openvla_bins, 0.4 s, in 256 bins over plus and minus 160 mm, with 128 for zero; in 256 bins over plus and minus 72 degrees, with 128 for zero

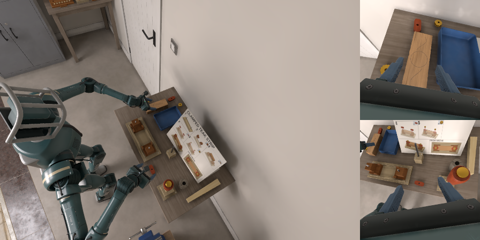R -175 272 1071, 30 -6 95, 78 59 -20, 80. L -210 -118 1526, 56 7 82, 44 82 -36, 74. Base. Camera 2189, 10 -46 -88

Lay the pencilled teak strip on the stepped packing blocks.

128 128 128 128 128 128 185 129 128 132 128 128 128 172 128 128 128
